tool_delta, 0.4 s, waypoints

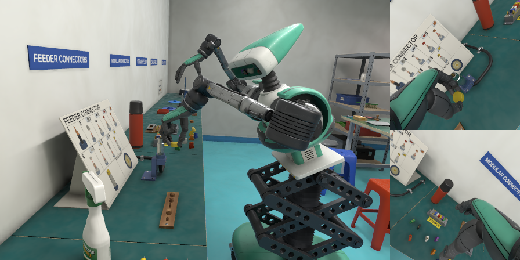R -20 87 1346, 0 100 -1, -100 0 -6, 96, tips 15 -12 123, 21 106 124, 4 106 125, -13 107 122, -28 104 102. L -57 265 894, 0 100 -2, 94 0 -35, 19, tips 15 -29 124, 24 -63 126, 6 -63 125, -10 -41 58, -22 -41 53. Camera 1075, 1 24 97, 100 -5 0

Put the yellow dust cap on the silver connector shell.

R500500500 L511445475501500482485t502482495i499511497m500507497r499499499l500499499
